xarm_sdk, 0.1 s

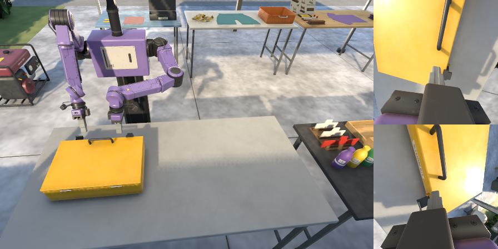R 499 -196 172, 46 3 -89, 89 -2 46, 0. L 542 1 191, 19 -8 -98, -98 1 -20, 0. Base. Camera 1343 246 999, -71 11 -70, 12 99 3
right.set_servo_cartesian([498.6, -196.1, 172.5, 152.5, -2.0, 90.0])
right.set_gripper_position(0)
left.set_servo_cartesian([542.1, 1.4, 190.9, -168.7, -4.5, -91.7])
left.set_gripper_position(0)
base.move(0.0, 0.0, 0.0)

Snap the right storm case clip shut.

right.set_servo_cartesian([470.9, -217.5, 153.8, 147.0, -1.5, 89.7])
right.set_gripper_position(3)
left.set_servo_cartesian([559.5, -15.6, 189.3, -169.1, -5.8, -91.7])
left.set_gripper_position(1)
base.move(0.1, 0.0, 0.0)
